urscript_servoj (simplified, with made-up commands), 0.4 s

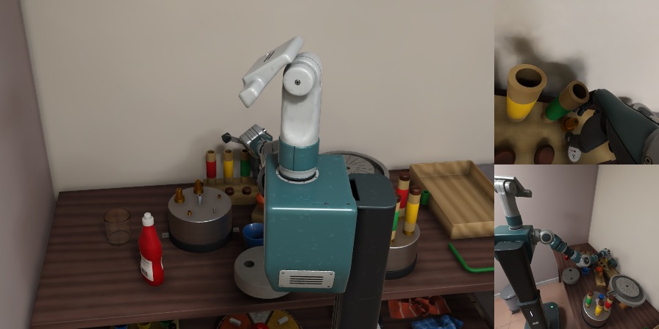R joints -18 48 56 53 11 -63 55, 116 -827 887, 0 0 -100, -34 -94 0, 41, tips 16 19 124, 24 75 125, 7 75 125, -10 40 66, -21 39 59. Torso joints 827. Base. Camera 128 1001 2010, 1 -86 -51, -100 -2 1
servoj([-0.3128, 0.8345, 0.9796, 0.9252, 0.1964, -1.0915, 0.9521])
rq_move(147)
set_thumb([0.016, 0.019, 0.124])
set_index([0.024, 0.075, 0.125])
set_middle([0.007, 0.075, 0.125])
set_ring([-0.010, 0.040, 0.066])
set_little([-0.021, 0.039, 0.059])
set_torso([0.827])
set_base([0.000, 0.000, 0.0000])

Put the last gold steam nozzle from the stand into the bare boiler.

servoj([-0.2769, 0.8324, 0.9443, 0.8505, 0.1780, -1.0242, 0.9590])
rq_move(170)
set_thumb([0.015, 0.023, 0.124])
set_index([0.024, 0.070, 0.125])
set_middle([0.007, 0.070, 0.125])
set_ring([-0.010, 0.041, 0.066])
set_base([0.000, 0.000, 0.0002])
